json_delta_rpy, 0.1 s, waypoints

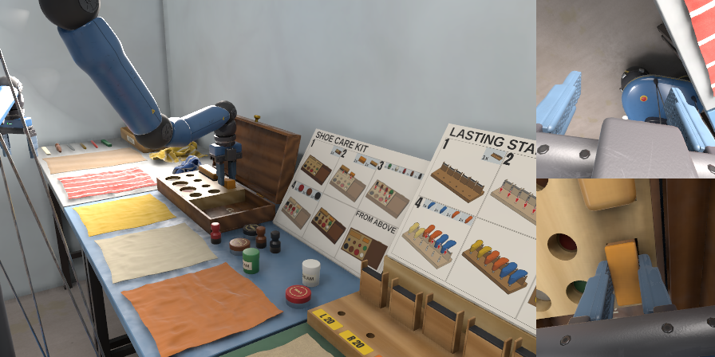R 578 -372 68, 0 0 -100, 69 -72 0, 29. L 517 339 139, 0 0 -100, 0 -100 0, 94. Base. Camera -808 -805 548, 93 20 -31, 21 -98 0

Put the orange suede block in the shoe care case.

{"right": {"position": {"x": 0.1, "y": 1.0, "z": -7.4}, "rotation": {"roll": -0.3, "pitch": 0.0, "yaw": 0.2}, "grip": 0.28}, "left": {"position": {"x": 1.1, "y": -0.1, "z": -0.6}, "rotation": {"roll": 0.0, "pitch": 0.1, "yaw": 0.0}}, "base": {"forward": -0.1, "left": 0.0, "turn_left": 0.0}}
